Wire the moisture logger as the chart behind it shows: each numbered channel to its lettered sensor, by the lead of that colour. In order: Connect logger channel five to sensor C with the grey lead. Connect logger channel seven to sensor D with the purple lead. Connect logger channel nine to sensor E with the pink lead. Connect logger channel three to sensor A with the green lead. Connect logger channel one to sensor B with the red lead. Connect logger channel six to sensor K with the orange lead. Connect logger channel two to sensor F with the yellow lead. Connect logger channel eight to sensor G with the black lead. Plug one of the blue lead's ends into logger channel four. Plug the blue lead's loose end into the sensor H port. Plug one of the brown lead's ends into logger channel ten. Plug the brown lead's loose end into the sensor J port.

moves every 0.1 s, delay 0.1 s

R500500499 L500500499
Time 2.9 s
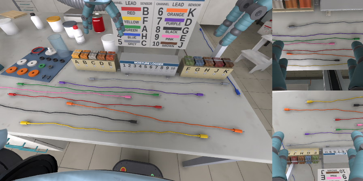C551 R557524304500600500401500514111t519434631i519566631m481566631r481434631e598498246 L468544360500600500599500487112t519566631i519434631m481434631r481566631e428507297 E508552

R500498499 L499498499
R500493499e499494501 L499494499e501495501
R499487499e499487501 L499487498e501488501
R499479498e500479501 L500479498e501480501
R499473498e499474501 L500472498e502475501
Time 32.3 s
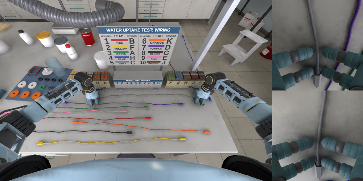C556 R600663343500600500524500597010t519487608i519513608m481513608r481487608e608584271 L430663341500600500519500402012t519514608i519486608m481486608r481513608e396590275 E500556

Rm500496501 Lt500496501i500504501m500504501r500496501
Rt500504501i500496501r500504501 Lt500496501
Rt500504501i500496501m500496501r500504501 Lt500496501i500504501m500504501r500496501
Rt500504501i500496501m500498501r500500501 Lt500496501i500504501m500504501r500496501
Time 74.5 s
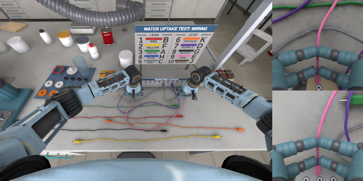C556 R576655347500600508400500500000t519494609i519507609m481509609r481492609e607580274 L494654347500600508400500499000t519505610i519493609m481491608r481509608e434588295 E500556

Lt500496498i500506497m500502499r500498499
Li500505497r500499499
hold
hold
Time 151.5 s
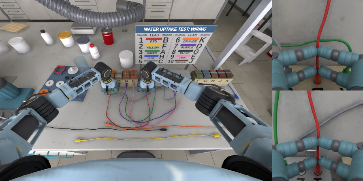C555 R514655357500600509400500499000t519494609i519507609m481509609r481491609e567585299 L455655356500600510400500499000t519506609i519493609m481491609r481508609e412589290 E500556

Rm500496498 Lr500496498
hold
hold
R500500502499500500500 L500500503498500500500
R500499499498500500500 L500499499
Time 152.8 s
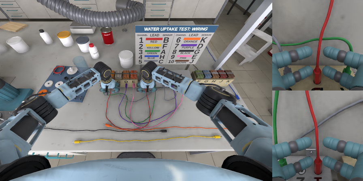C556 R514655354500600508400500499014t519484609i519515609m481516609r481485609e567585296 L455655354500600508400500499014t519515609i519485609m481484609r481516609e412589287 E500556

R500492496 L500494496499500500500m500501500
R501484492499500500500 L500488495r500499500
R501475483 L500481489498500500500
R504471472498502500500t500494500i500506500m500506500r500494500 L500477482e486493497
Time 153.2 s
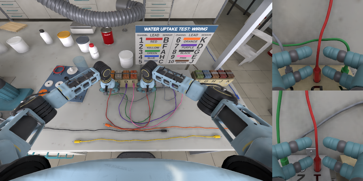C556 R514652353500600507400500499014t519485609i519515609m481515609r481485609e569585296 L455653353500600507400500499014t519515609i519484609m481485609r481515609e411588287 E500556

R509472464498507500500t500493500i500507500m500507500r500493500 L498474473498497500500e480493493
R515478460498513500500 L494475466498494500500t500506500i500494500m500494500r500506500
R521486462498519500500 L489480464498490500500t500507500i500493500m500493500r500507500
R525493466497522500500 L484487465497486500500r500507500
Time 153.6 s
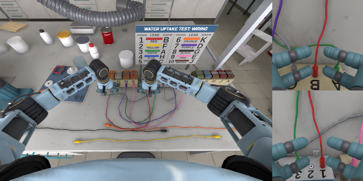C556 R517643343501600506400500507027t519478609i519521609m481521609r481478609e577584294 L454645345500600506400500495019t519518609i519482609m481483609r481517609e405586285 E500556

R527498470497523500500 L480494469497483499500
R527500472497524501500 L478498471497482499500
R528501473498524501500 L477500473498481499500
R528501473498524501500e527500481 L478500473498481500500
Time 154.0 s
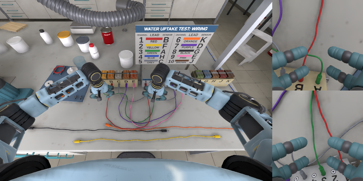C556 R525642333501600504405500532028t519478609i519522609m481522609r481478609e587586289 L448642336500600504403501478028t519522609i519478609m481478609r481523609e397586278 E500556

R528500473498524500500 L478500474498481500500
R528500473498524500500 L478500474498481500500
R528500474498524501500 L478500475498481499500
R528500474498524501500 L478500475498481499500
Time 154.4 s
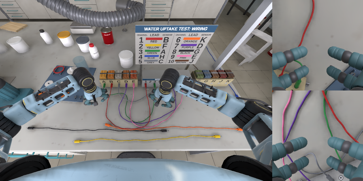C556 R534642325501600502417500556028t519478609i519522609m481522609r481478609e596586282 L441642328499600502410500457028t519522609i519478609m481478609r481523609e390584271 E500556

R528500475498523501500 L477500474498481499500
R528500475499523500500 L477500474499481500500
R528501475499523500500 L477500475499481500500
R528500475500524500500 L477500475499482500500
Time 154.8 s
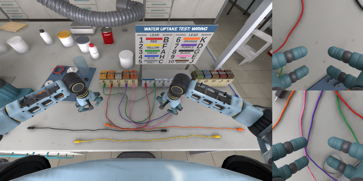C556 R543642318500600501434500576028t519478609i519522609m481522609r481478609e605585274 L433643320500600501421501439028t519522609i519478609m481478609r481523609e383581264 E500556

R529500475500524500500 L477500476499482500500
R529500476500524500500 L477500476500481500500
R530501476499523500500 L477500475500481500500
R530501476499523500500 L476500475500481500500
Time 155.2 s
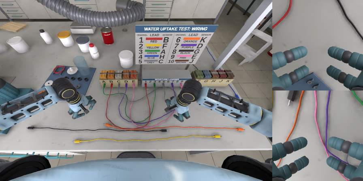C556 R552643310500600501457499590028t519478609i519522609m481522609r481478609e613581265 L426643312500600501435500424028t519522609i519478609m481478609r481523609e377574256 E500556

R530500476500523500500 L476500476499481500500
R530500476500524500500 L476501476499481500500
R530500476500524500500 L475501475499481500500
R531501475500523500500 L474501474500482500500
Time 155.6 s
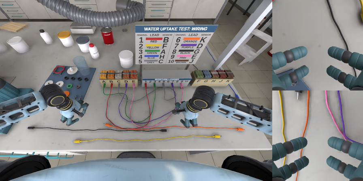C556 R563643302500600501485499599028t519478609i519522609m481522609r481478609e621571255 L417643304500600500455500411028t519522609i519478609m481478609r481523609e372562248 E500556

R534502472500520500500 L474502473500485500500
R536504470499517500500 L474504473500489500500
R533505472499511500500 L478505476
R527505477 L482504482
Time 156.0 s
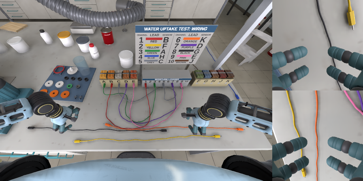C556 R574644294500600500505500600028t519478609i519522609m481522609r481478609e625557247 L409644296500600501468501405028t519522609i519478609m481478609r481523609e371549243 E500556

R517503485 L489503488
hold
hold
hold
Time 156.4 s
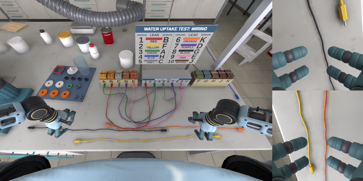C556 R578645290500600500507500600028t519478609i519522609m481522609r481478609e626552244 L407645293500600501468500405028t519522609i519478609m481478609r481523609e371546242 E500556

hold
hold
B500494500
B500483500
B500470500
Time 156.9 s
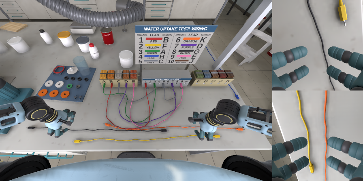C556 R579645290501600500507500600028t519478609i519522609m481522609r481478609e629552244 L407646293500600500468500405028t519522609i519478609m481478609r481523609e373546242 E500556

B500459500
B500450499
B500444499
B500440499
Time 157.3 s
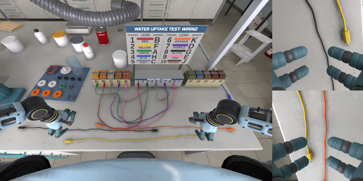C556 R579645290500600500507500600028t519478609i519522609m481522609r481478609e627551244 L408645293500600500468500405028t519522609i519478609m481478609r481523609e372546242 E500556

B500440500
B500442500
L499500499 B500447500
B500455500
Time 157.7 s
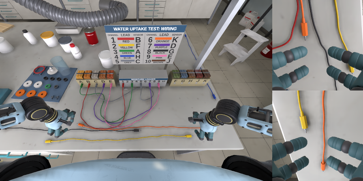C556 R578645290500600500507500600028t519478609i519522609m481522609r481478609e625552244 L406645293500600500468500405028t519522609i519478609m481478609r481523609e370546242 E500556

B500465500
B500476499
B500488499
hold
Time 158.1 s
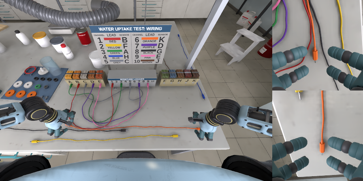C556 R577645290500600500507500600028t519478609i519522609m481522609r481478609e624552244 L406645293499600500468500405028t519522609i519478609m481478609r481523609e369546242 E500556

hold
hold
hold
hold
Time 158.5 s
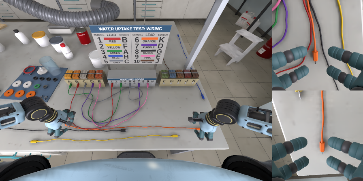C556 R578645290500600500507500600028t519478609i519522609m481522609r481478609e627552244 L407646293500600500468500405028t519522609i519478609m481478609r481523609e371546242 E500556

hold
hold
hold
R499504500t500504500i500496500m500496500r500504500 L499505500499500496500t500496500i500504500m500504500r500496500
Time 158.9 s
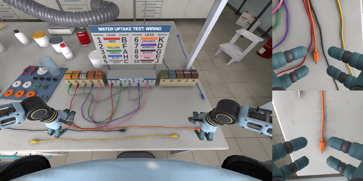C556 R578645290500600500507500600028t519478609i519522609m481522609r481478609e625552244 L406645293500600500468500405028t519522609i519478609m481478609r481523609e370546242 E500556

R500510501t500505500i500495500m500495500r500505500 L500511501497499492500t500495500i500505500m500505500r500495500
R500517503t500505500i500495500m500495500r500505500 L501516501496499488500t500495500i500505500m500505500r500495500
R500521504t500504500i500495500m500495500r500505500 L501517501496498487500t500496500i500505500m500505500r500495500
R501522505t500502499i500498499m500498499r500502499 L501518502496499486500t500498499i500503499m500503499r500497499
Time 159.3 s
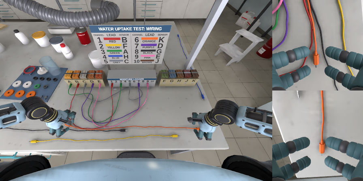C556 R578648291500600500507500600019t519483609i519518609m481518609r481482609e625556245 L407649294508600497469500405019t519517609i519482609m481482609r481518609e370549243 E500556

R501523504t500502500i500498500m500498500r500502500 L501517502496499486500t500498500i500502500m500502500r500497500
R500522503t500502499i500497498m500497498r500503498 L501516501496499487500t500498499i500503498m500503498r500497498
R500521502t500500501i500500501m500500501r500500501 L500515500497499489500t500499500i500501500m500501500r500499500
R500520502t500500501i500500501m500500501r500501501 L500515500498499492500
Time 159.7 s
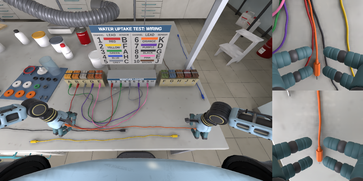C556 R578655292500600499507501600014t519485609i519515609m481515609r481484609e625560246 L408654294522597493470500405014t519515609i519484609m481485609r481515609e371552244 E500556

R500518500r500500501 L500514500
R500515500 L501513499
R501512499 L500512499
R500509499 L500511499
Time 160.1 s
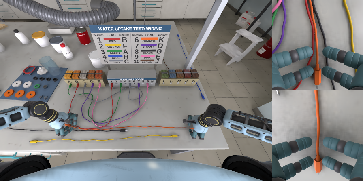C556 R578661293500600500507500600014t519485610i519516609m481516609r481485609e624565247 L408658294529595491471500404013t519515609i519485609m481485609r481515609e371557244 E500556

R500507499 L500510499
hold
hold
Rt500505500i500495500m500495500r500505500 Lt500495500i500505500m500504501r500496501
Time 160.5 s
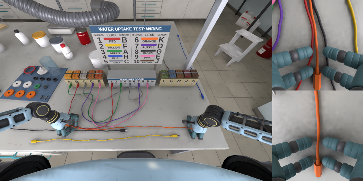C555 R578663293500600500507500600013t519485609i519515609m481515609r481485609e623566248 L408661295528596492471500404013t519515609i519485609m481485608r481515608e371559245 E500556

hold
Lr500501501
Rt500504501i500496501m500496501r500504501 Lt500495500i500505500m500498501
Rt500504501i500496501m500496501r500504501 Lt500495500i500505500
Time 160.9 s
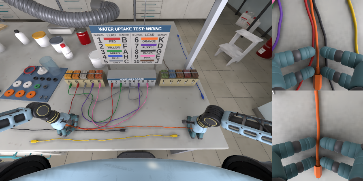C555 R578663293500600500507500600004t519490608i519511608m481511608r481490608e623566248 L408661295528596492471500404005t519510609i519489609m481488608r481513608e371559245 E500556

Rm500501501r500499501
Rt500504501i500496501 L500503499t500495500i500505500
Rt500503501i500496501 Lt500495500i500505500
Rt500501499i500498499m500497499r500503499 Lt500495500i500505500r500503503
Rt500502498i500495497m500493497r500507497 Lt500495499i500506499
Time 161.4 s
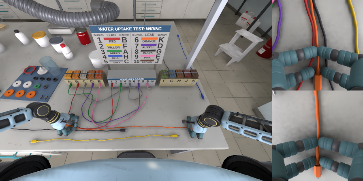C555 R578663293500600500507500600000t519494609i519508609m481511609r481490609e623566248 L408661295528596492471501404000t519505610i519493611m481487607r481513606e371559245 E500556

Rt500504496i500492494m500491494r500509494 Lt500498498i500503497m500498502r500502502
Rm500492495r500508495 L500502499t500496496i500506495m500501501r500499501
R501501499 L500500499t500494494i500509492m500504499r500496499
R501499499 L500499499t500493494i500511491m500506498r500494498
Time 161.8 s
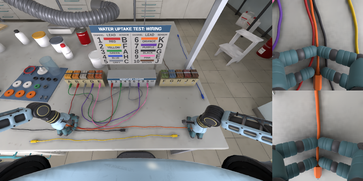C555 R578663293500600500507500600000t519494608i519507608m481509608r481492608e623566248 L408661295528596492471500404000t519504610i519493611m481488606r481512606e371559245 E500556

R499497499 L499497499m500506498
R494493500 L496493500
R488490500t500503499i500495497m500494497r500506497 L491489501t500493495
R483488500t500502499i500497498m500496498r500504498 L487487502i500510493m500501500r500499500
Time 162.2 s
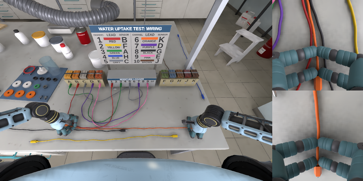C556 R577662293500600500507500600000t519494608i519507608m481509608r481492608e623566248 L407660294528595492471500404000t519504610i519493610m481493605r481508605e371558244 E500556

R479487500t500501500i500498499m500497499r500503499 L483488503r500499500
R477487501t500502499r500503498 L479491505500498500500t500495496i500509494m500500501r500500501
R475487502 L474495507500496500500t500500498i500504497m500496503r500504503
R473488504i500497498 L470499508500495500500
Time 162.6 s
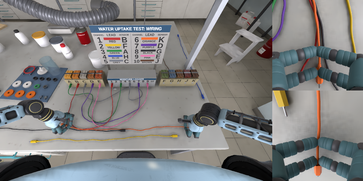C556 R570658293500600500507500600000t519494609i519508609m481509609r481491609e622569249 L400657296529595492473500404000t519504610i519493610m481492606r481508606e371554244 E500556

R470488505 L468501508500494500500t500500498i500503497
R468489506 L467502508500494500500
R467489506 L467502508500494501500
R466489506 L469503508500495501500t500499499
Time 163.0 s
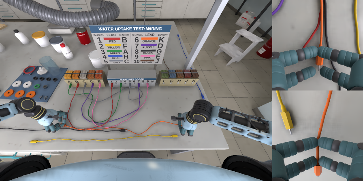C556 R561654295500600500507500600000t519494609i519508609m481509609r481491609e620574252 L391657299530595493478500402000t519506609i519494610m481489608r481512608e371555244 E500556

R466489506 L473505507500495501500i500502498
R470490506 L481508504
R475492505 L490511502t500500499
R484494503 L496509500t500503499i500498499m500498500r500502500
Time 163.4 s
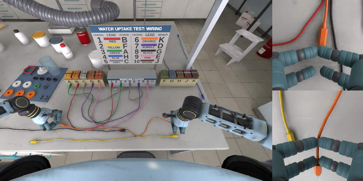C556 R550651298500600500507500600000t519494609i519508609m481509609r481491609e614584258 L383659301530595495483500401000t519506609i519493609m481489608r481512608e372558245 E500556

Lt500510500i500490500m500495501r500505501
R498499499 Lt500514500i500486500m500493501r500506501
Lm500494501r500505501
R500500499 Lt500506500m500495501r500504501
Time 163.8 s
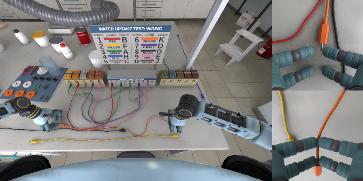C556 R548650298500600500507500600000t519494609i519508609m481509609r481491609e613585259 L382661301529596495483500401016t519517609i519484609m481485608r481516608e372559245 E500556

Lt500505500i500493500m500492501r500508501
L500498499501500504500i500496500m500491500r500508500
L500496499502500508500m500492500r500508500
L501494499503500512500m500495500
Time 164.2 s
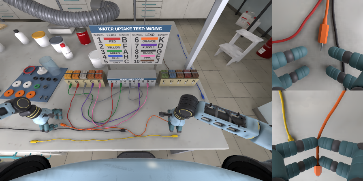C556 R548650298500600500507500600000t519494609i519508609m481509609r481491609e613585259 L382661301527596495483500401030t519523609i519477609m481477609r481523609e372559245 E500556

L501491499503500514500m500501500r500499500
L501489500503500514500
L500488500503500514500t500499500i500501500
L500487500502500513500
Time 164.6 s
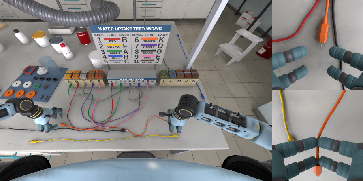C556 R548650298500600500507500600000t519494609i519508609m481509609r481491609e613585259 L382658301513599498483500401031t519524609i519477609m481476609r481523609e371555244 E500556

L500486499502500511500m500501500
L501486499501500508500
L501487499
L501489499
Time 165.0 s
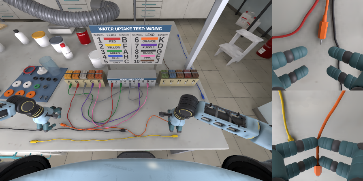C556 R548650298500600500507500600000t519494609i519508609m481509609r481491609e613585259 L382654301501600500483500401029t519523609i519478609m481477609r481523609e371551243 E500556

L501492499
L501495499
hold
hold
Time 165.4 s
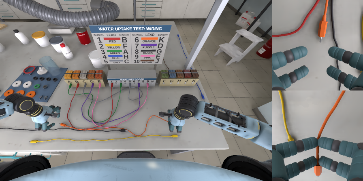C556 R548650298500600500507500600000t519494609i519508609m481509609r481491609e613585259 L382652301500600500483500401029t519523609i519478609m481477609r481523609e371549243 E500556

hold
L507499496501501500500
L515499493501503500500
L526499489500505500500
L534499487500506500500
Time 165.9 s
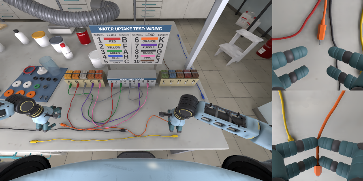C556 R548650298500600500507500600000t519494609i519508609m481509609r481491609e613585259 L384652300500600500482500402029t519523609i519478609m481477609r481523609e371548243 E500556

L538499486500507500500
L538499486500507500500
L532499488500506500500
L525499491
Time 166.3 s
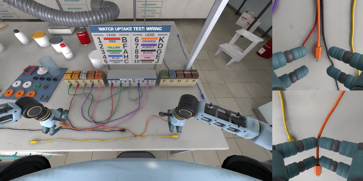C556 R548650298500600500507500600000t519494609i519508609m481509609r481491609e613585259 L397651296499600500473500404029t519523609i519478609m481477609r481523609e371548243 E500556

L515499494
L508499496500501499500
hold
hold
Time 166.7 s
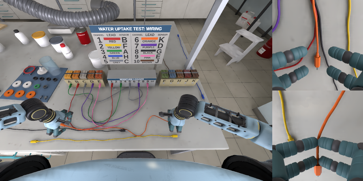C556 R548650298500600500507500600000t519494609i519508609m481509609r481491609e613585259 L400651295500600500472500404029t519523609i519478609m481477609r481523609e371548243 E500556

hold
hold
L493502502t500495500i500505500m500505500r500495500
L486505505
L478508507r500495500
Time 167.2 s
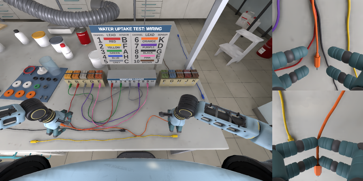C556 R547650298500600500507500600000t519494609i519508609m481509609r481491609e613585259 L398652295500600500472500404023t519519609i519480609m481480609r481520609e371548243 E500556

L475509508500501500500t500499499i500503498m500503499r500497499
L473509508t500500501i500501500m500500501r500499500
L473509508t500499500m500501500
L477512507
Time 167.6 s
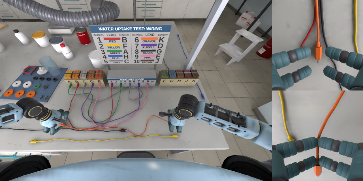C556 R548650298500600500507500600000t519494609i519508609m481509609r481491609e613585259 L391655298501600500471500404019t519518609i519483609m481482609r481518609e371550243 E500556

L482515505t500499500
L489517503500500501500
L494517501
L498514500
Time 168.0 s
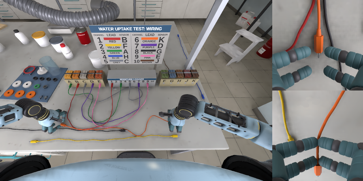C556 R548650298500600500507500600000t519494609i519508609m481509609r481491609e613585259 L386660300501600500471500404018t519517609i519483609m481483609r481518609e371554244 E500556

L500511499
hold
L501503499
hold
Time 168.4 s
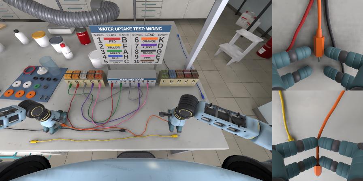C556 R547650298500600500507500600000t519494609i519508609m481509609r481491609e612585259 L385663300500600500471500404018t519517609i519483609m481483609r481517609e371557244 E500556

Lt500496501i500504501m500504501r500495501
hold
Lt500496501i500504501m500504501
Lt500495500i500505500m500505500r500495500
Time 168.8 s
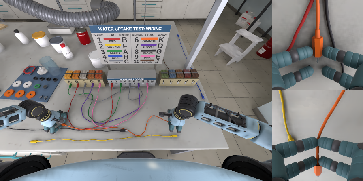C555 R547650298500600500507500600000t519494609i519508609m481509609r481491609e612585260 L385663300500600500471500404011t519513609i519486609m481487609r481513609e371557245 E500556

Lt500501500i500499500m500505500r500495500
Lm500505500r500495500
Lm500505500r500495500
Lm500504501r500496501
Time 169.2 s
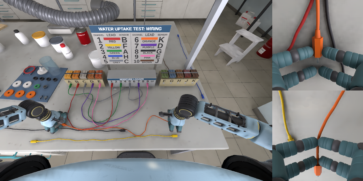C556 R547650298500600500507500600000t519494609i519508609m481509609r481491609e612585259 L385663300500600500471500404011t519513608i519486608m481492608r481508608e371557245 E500556

Lt500500501i500501500m500499500r500500501
Lt500498499i500504498m500502498r500498498
hold
L500501499t500498499r500498498
L499499499
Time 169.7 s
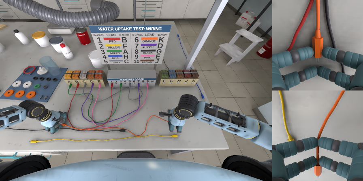C556 R547650298500600500507500600000t519494609i519508609m481509609r481491609e613585259 L385663300500600500471500404009t519513607i519487607m481493608r481506608e371557245 E500556

L492499502i500503500
L485499504
L478499507
L475499508
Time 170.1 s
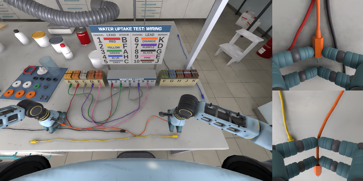C556 R547650298500600500507500600000t519494609i519508609m481509609r481491609e613585259 L382663301500600500471500404009t519513608i519487608m481493608r481506608e371557245 E500556

L474500508500501500500
L474500508
L474500508
L474500509
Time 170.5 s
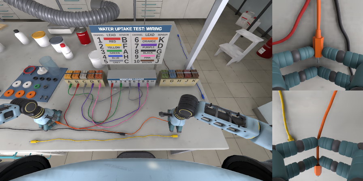C556 R548650298500600500507500600000t519494609i519508609m481509609r481491609e613585259 L374663304501600499470500405009t519513608i519488608m481493608r481506608e371558245 E500556

L475500508
L478500507m500502499
L485500505t500499500i500501500m500501500r500499500
L491500502t500501500i500499500m500499500r500501500
